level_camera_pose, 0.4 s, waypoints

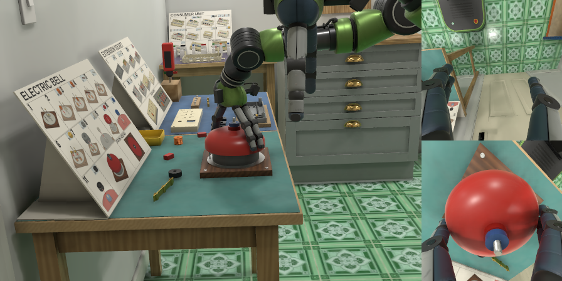R 36 370 1181, 3 100 -4, 62 -5 -78, 126, tips 0 -81 142, 12 83 143, -12 82 143. L 104 140 623, 0 100 0, -21 0 -98, 126, tips 0 75 145, 12 -74 147, -12 -74 147. Base. Camera 1255, -2 30 95, 100 6 0
R509593545503600496562495422126t500500500i500500500m500500500 L526535406500600500479500402126t500500500i500500500m500500500 B500500500

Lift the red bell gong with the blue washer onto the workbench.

R509592545t500551508i500457510m500458509
